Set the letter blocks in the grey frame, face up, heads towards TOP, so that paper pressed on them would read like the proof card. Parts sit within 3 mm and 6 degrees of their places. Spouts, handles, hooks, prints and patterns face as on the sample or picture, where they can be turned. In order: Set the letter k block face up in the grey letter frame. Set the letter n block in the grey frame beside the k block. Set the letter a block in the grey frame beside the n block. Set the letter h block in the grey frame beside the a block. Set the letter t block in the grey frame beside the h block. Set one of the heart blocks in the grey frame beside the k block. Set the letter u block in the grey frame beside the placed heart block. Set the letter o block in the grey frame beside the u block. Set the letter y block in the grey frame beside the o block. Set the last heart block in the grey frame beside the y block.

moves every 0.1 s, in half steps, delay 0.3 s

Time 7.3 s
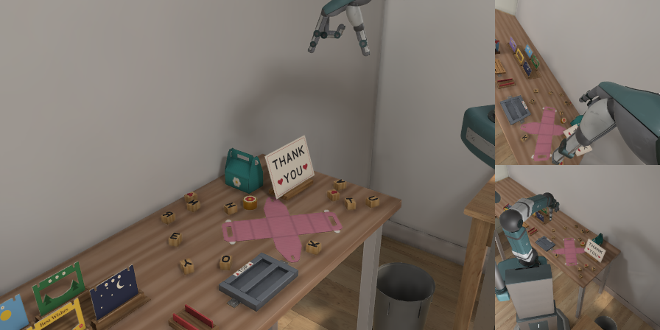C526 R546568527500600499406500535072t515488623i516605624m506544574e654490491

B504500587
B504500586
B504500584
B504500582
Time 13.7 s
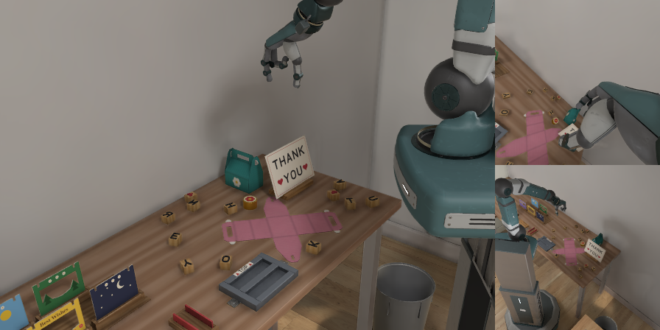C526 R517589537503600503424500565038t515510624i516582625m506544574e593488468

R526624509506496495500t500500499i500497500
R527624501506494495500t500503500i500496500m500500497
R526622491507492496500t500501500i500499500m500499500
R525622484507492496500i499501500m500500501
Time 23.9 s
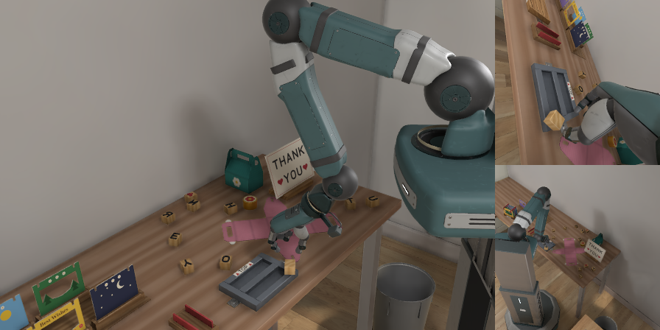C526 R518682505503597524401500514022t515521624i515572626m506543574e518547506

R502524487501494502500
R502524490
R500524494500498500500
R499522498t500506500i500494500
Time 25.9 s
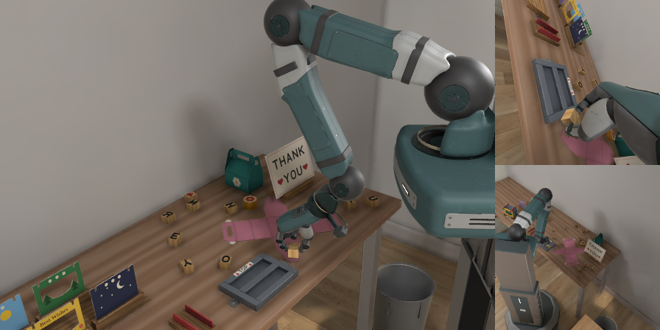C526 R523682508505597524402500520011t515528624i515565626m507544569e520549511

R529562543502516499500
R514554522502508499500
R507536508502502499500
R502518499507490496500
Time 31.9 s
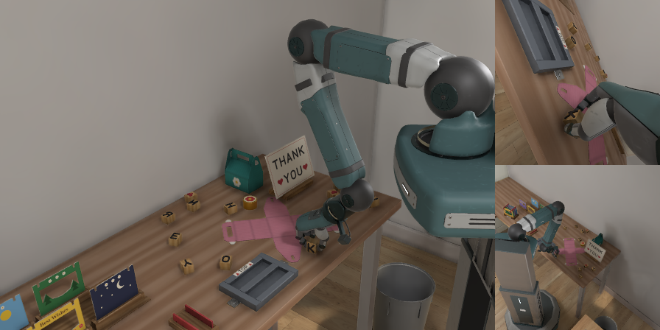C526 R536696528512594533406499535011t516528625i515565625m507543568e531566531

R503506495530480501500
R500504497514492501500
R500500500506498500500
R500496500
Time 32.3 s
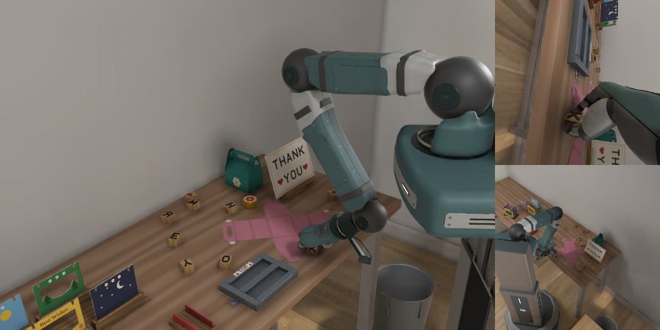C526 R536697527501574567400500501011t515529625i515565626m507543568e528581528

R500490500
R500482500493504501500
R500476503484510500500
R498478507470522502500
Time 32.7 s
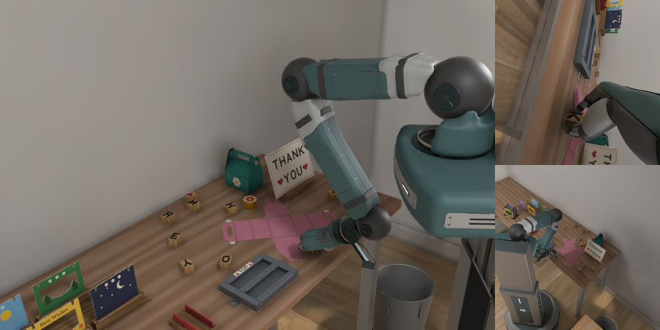C526 R536697527498570572400500497011t515528625i515565626m507543568e528584527

R497482508456534504500
R496488511445548510500
R498492510442560515500t501505499i500496499
R499496511444570524500
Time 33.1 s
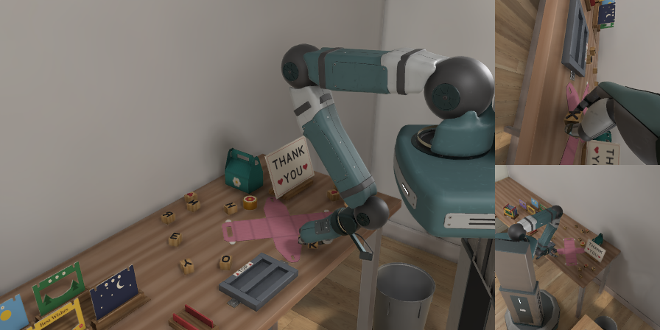C526 R536693527503577563400500505011t515528625i515565626m507543568e528575529

R502496511447580530500
R506498510453586537500
R508498509458588544500
R510502505466586550500
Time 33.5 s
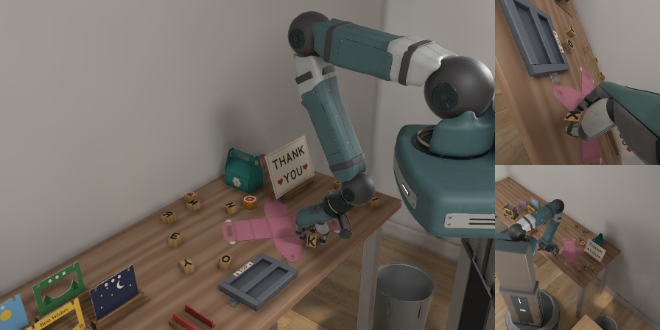C526 R536692528511596524411499546011t515528625i515565626m507543568e533560531

R511502504475580553500
R513504500483572557500
R513504497490562559500
R510506497496550556500
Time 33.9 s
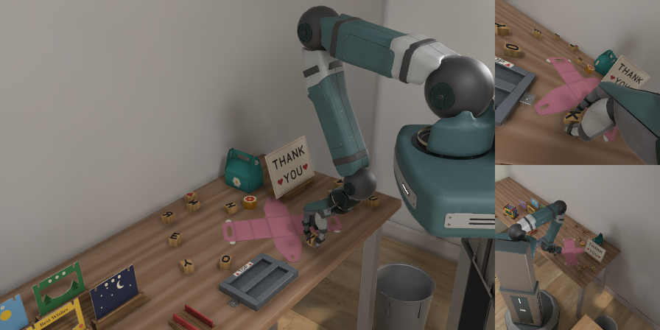C526 R536692528484599493455499590011t515528625i515565626m507543568e538560536

R510508497500538552500
R509510498501526538500
R506512498502514524500
R502516499502506511500
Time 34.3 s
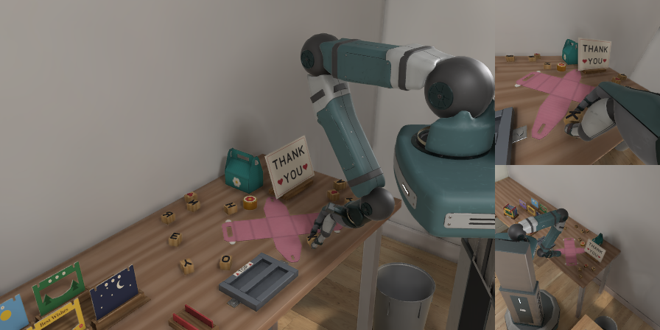C526 R537692528448585498496500600011t515528625i515565626m507543568e540577539

R500522500
R500518500
R500512500
R500506500
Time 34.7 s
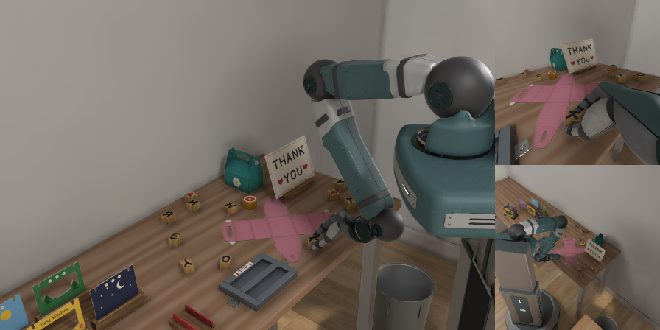C526 R537694528429569509513500599011t515528625i515565626m507543568e541590538

hold
hold
Rt500503500i500498500
Rt499500500i500499500
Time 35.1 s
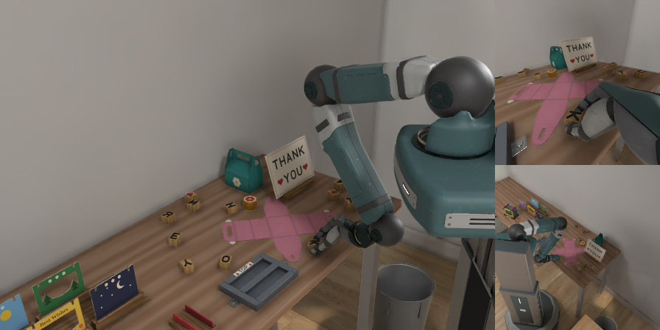C526 R537697528429569509513500599011t515528625i515565625m507543568e542592538

Rt500498500i500502500
Rt500496500i500504500
Rt500493500i500508500m500500502
Ri500506500
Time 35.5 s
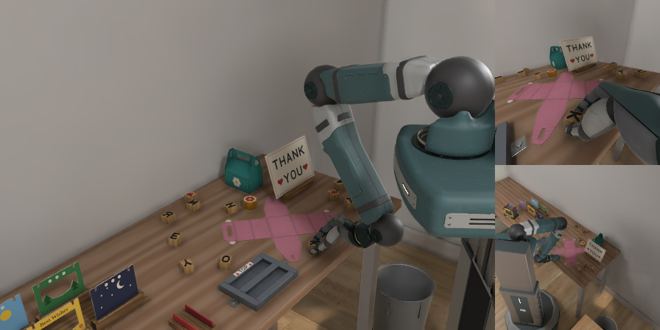C526 R537697528429569509513500599012t515528625i515565626m507543568e542592538

Rt500497500i500503500m500501503
Rt500500499m500500504
hold
hold
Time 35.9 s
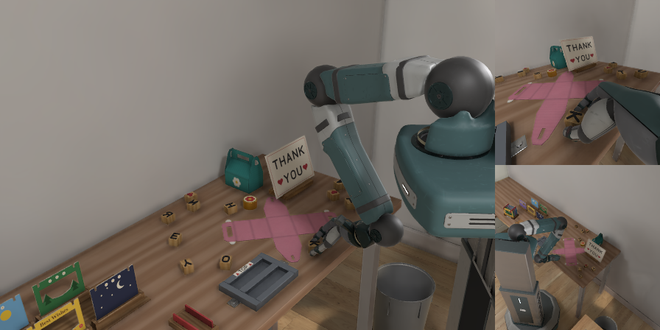C526 R537697528429570509513500599021t515521625i515572626m507543570e542592538

R500498500m499500501
hold
Rm500500501
R500498500
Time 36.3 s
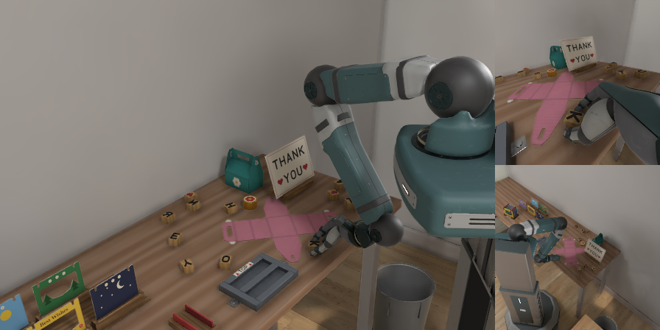C526 R537697528429570509513500599021t515522624i515572626m507543573e542592538

R500490500
R500478500
R497460503502496496500t500496500i500503500
R494442508505490488500
R485444516512480474500t500497500
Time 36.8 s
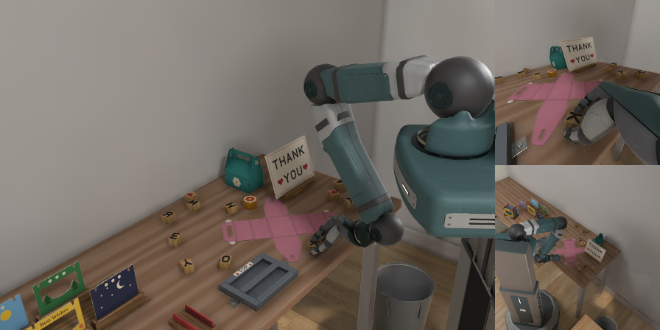C526 R537696528429570509513500599021t515522624i515572626m506543574e542591538

R475462524517466459500
R471480525521454448500
R474490522523448441500
R483494514525442439500
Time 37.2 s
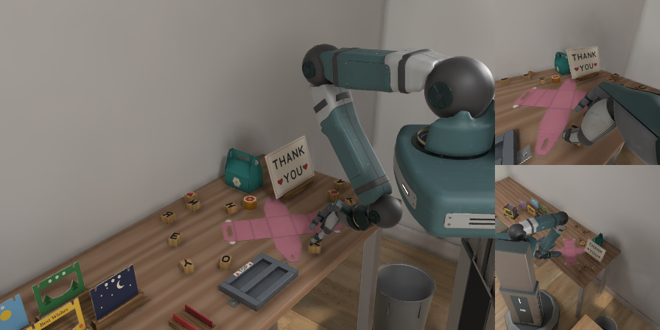C526 R536686530435576507505495600026t515518624i515575626m506543574e540578539

R494496505524440442500
R503498495523438444500
R513500484523436444500
R517500480519442452500
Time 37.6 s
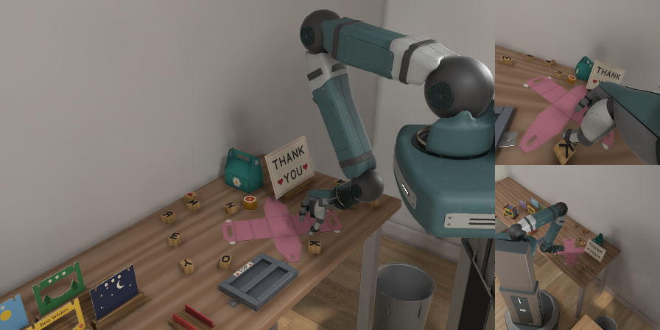C526 R532684534469595504465484592026t515518624i515575626m506543574e539559537

R518502482516452463500
R512506487510468475500
R508514493505484488500
R503514497
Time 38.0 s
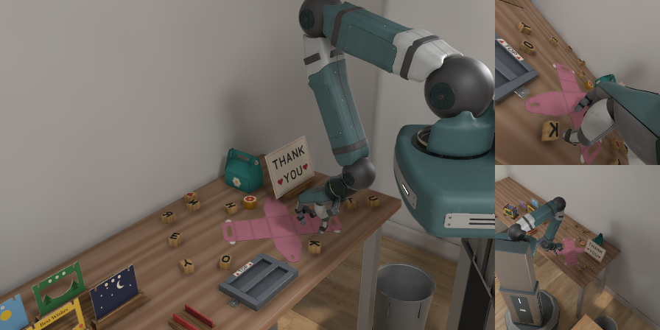C526 R536684532504599515424493565026t515518624i515575626m506543574e538551533

R500508500
hold
hold
hold
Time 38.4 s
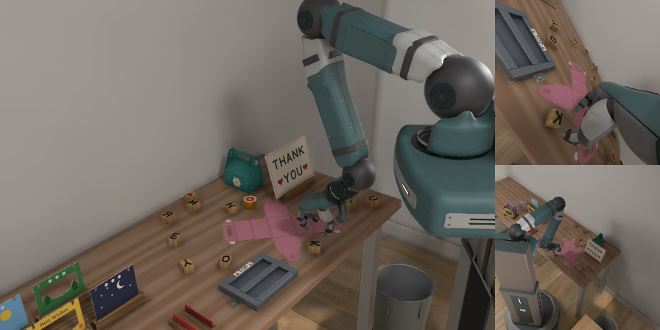C526 R538686531512597521415500552026t515518624i515575626m506543574e537552533

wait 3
R499500496506490498500
R497502490513478494500
R496504483525464489500
R493508480532456488500t500501500i500498500
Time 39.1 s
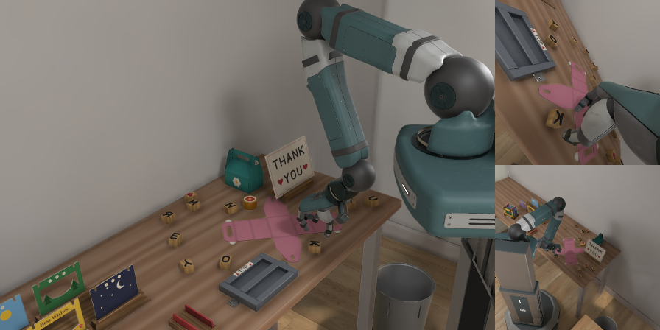C526 R538686531512597521415500552026t515518624i515575626m506543574e537553533

R496524483528462489500i500499500
R497538487519474492500
R499540493510488497500
R499530498t500505500i500494500
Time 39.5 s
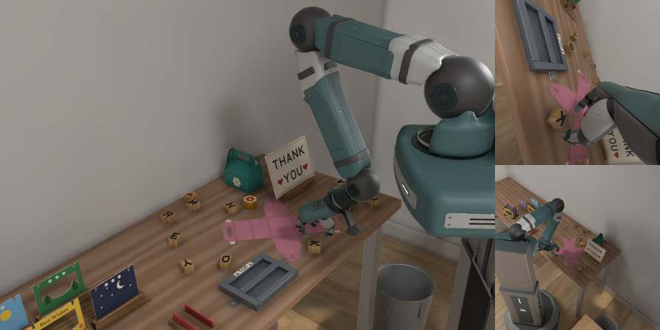C526 R537687529512591539405499531026t515518624i515575626m506543574e533558531

R500516500t500510500
Ri500494500
Rt500503500i500494500
Rt500499500i500496499
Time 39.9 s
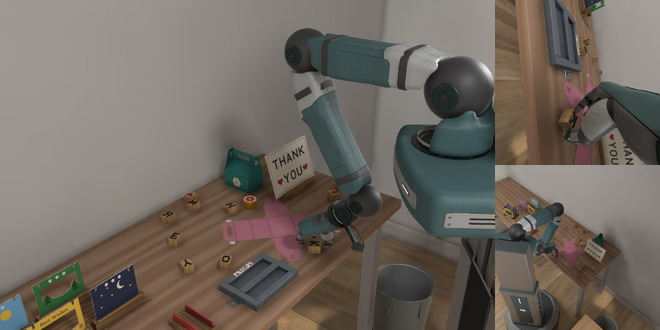C526 R537695528509587548402500519021t515521624i515571626m506543574e530569530

Rt501501499i501495498m500500497
Rt501505499i501494499
Ri500496499m500500497
Rt500506499m500500497
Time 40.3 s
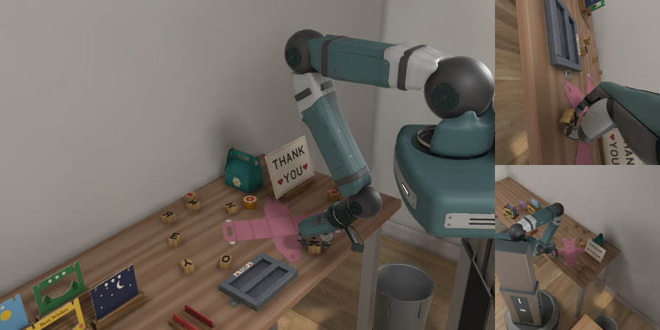C526 R537695527509587548402500520016t515524624i515568626m507543574e530570530

hold
hold
R498500501493506501500t500507499i501494499m500500499
R500502503484516503500t500509499i501492499m500500497
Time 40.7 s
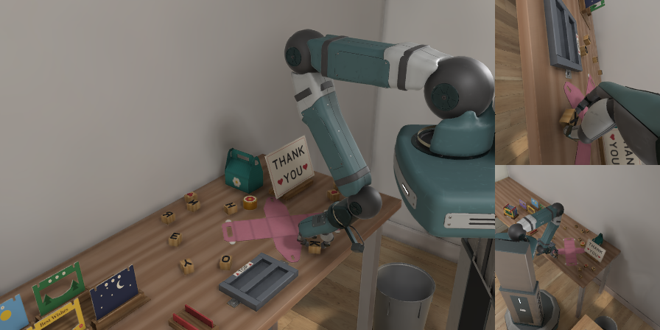C526 R537695527509587548402500520016t515525624i515567625m507543571e530570530

R500500506474530509500i501491498
R498500507466542513500t501508498m500500497
R499500508462552517500t502508498m500500497
R502500509463558521500t503508498
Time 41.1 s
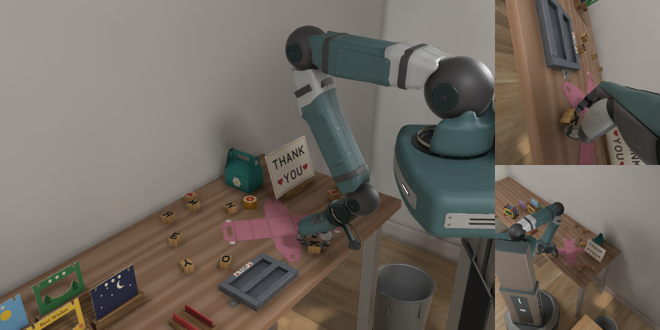C526 R537695528511591541404500527015t514526624i515568626m507544567e530568531

R504500507464562526500
R505502506468564530500m500501499
R507502505472564532500
R508504503476564536500
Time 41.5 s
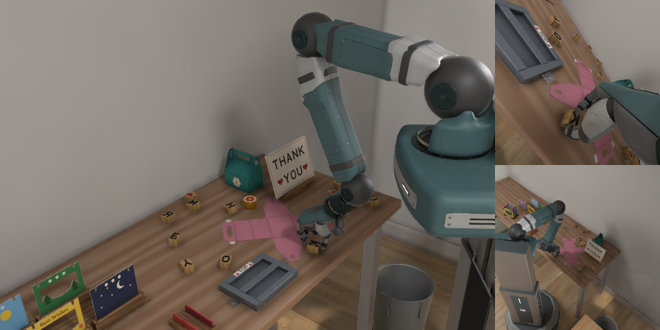C526 R537695528509598515418499557015t513525624i515567625m507544564e534562533

R510504502480560538500
R510504502484554537500
R507504502490540532500
R504504499495526522500t500506499i501494499
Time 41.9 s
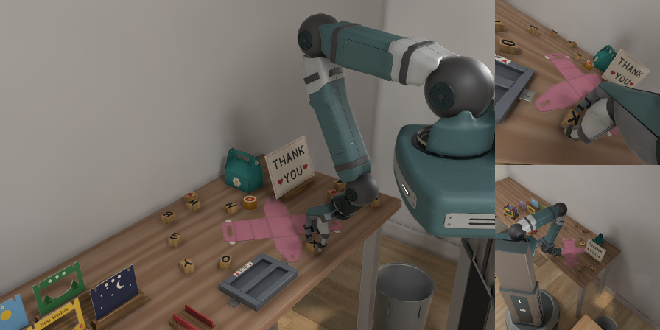C526 R537695528488599494452500588016t515525624i515567625m507544563e538563536

R503502497499512511500t500502500i500498500
R502500499500504503500i501499500m499499511
R500498500500496494500t500506499i501495499m499499509
R498498501502490490500t500509498i501491498m500500503
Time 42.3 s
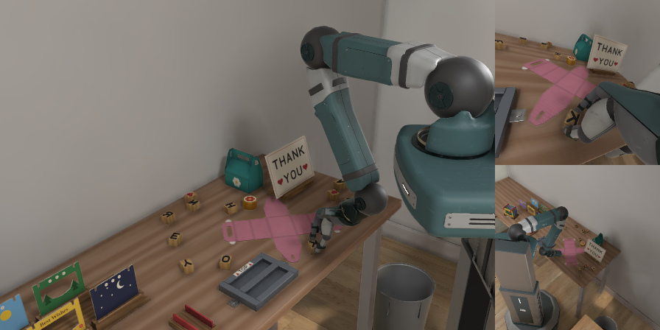C526 R538695528463593493482500598016t516525624i515567625m507544563e539570539

R498498501502492493500m500500497
hold
Rm500500497
Rm500500497
